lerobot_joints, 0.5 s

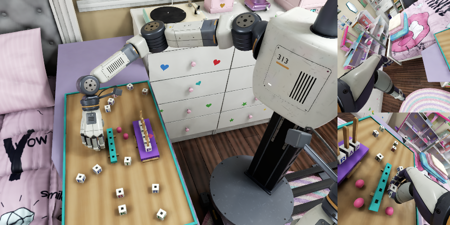R joints 64 59 -75 66 115 -58 -66, 600 -394 783, -1 0 -100, 52 85 0, 18, tips 15 32 123, 21 65 125, 4 65 125, -13 61 122, -28 63 110. L joints 85 50 -54 105 65 -98 45, 576 244 1093, 0 0 -100, -100 0 0, 96, tips 15 12 123, 21 -106 124, 4 -106 125, -13 -107 122, -28 -104 102. Torso joints 627. Base. Camera 779 212 1546, -45 -53 -72, -77 64 1
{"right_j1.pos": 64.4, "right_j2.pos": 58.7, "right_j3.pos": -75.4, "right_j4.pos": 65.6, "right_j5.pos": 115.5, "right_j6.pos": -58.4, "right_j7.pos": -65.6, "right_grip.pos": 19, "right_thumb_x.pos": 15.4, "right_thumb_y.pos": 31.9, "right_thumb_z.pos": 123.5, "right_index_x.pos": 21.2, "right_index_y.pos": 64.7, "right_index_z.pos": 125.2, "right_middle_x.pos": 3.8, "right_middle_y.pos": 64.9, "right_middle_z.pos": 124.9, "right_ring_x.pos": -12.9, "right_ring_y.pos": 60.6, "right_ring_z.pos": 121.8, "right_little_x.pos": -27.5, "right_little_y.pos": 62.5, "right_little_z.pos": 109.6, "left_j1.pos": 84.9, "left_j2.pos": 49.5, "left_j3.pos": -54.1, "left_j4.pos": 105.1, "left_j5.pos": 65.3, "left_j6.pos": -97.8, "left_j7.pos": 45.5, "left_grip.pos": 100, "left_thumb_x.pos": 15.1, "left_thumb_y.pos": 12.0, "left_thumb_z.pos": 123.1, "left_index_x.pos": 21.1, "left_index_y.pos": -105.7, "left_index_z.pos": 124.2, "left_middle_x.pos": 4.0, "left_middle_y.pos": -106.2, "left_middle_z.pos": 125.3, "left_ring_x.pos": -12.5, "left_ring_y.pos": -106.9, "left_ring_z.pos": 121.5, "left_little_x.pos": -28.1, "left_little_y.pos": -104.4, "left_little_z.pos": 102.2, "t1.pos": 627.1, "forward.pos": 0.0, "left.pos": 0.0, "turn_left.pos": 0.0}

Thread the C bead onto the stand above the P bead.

{"right_j1.pos": 67.7, "right_j2.pos": 69.0, "right_j3.pos": -81.3, "right_j4.pos": 90.2, "right_j5.pos": 98.7, "right_j6.pos": -43.4, "right_j7.pos": -27.7, "right_grip.pos": 3, "right_thumb_x.pos": 15.4, "right_thumb_y.pos": 41.7, "right_thumb_z.pos": 121.5, "right_index_x.pos": 20.9, "right_index_y.pos": 58.9, "right_index_z.pos": 123.8, "right_middle_x.pos": 3.9, "right_middle_y.pos": 61.1, "right_middle_z.pos": 123.9, "right_ring_x.pos": -12.9, "right_ring_y.pos": 59.2, "right_ring_z.pos": 121.8, "right_little_x.pos": -27.5, "right_little_y.pos": 62.6, "right_little_z.pos": 109.6, "left_j1.pos": 84.8, "left_j2.pos": 49.5, "left_j3.pos": -54.1, "left_j4.pos": 105.1, "left_j5.pos": 65.3, "left_j6.pos": -97.7, "left_j7.pos": 45.4, "left_grip.pos": 100, "left_thumb_x.pos": 15.1, "left_thumb_y.pos": 12.0, "left_thumb_z.pos": 123.1, "left_index_x.pos": 21.1, "left_index_y.pos": -105.7, "left_index_z.pos": 124.2, "left_middle_x.pos": 4.0, "left_middle_y.pos": -106.2, "left_middle_z.pos": 125.3, "left_ring_x.pos": -12.5, "left_ring_y.pos": -106.9, "left_ring_z.pos": 121.5, "left_little_x.pos": -28.1, "left_little_y.pos": -104.4, "left_little_z.pos": 102.2, "t1.pos": 627.4, "forward.pos": 0.1, "left.pos": 0.0, "turn_left.pos": 0.0}
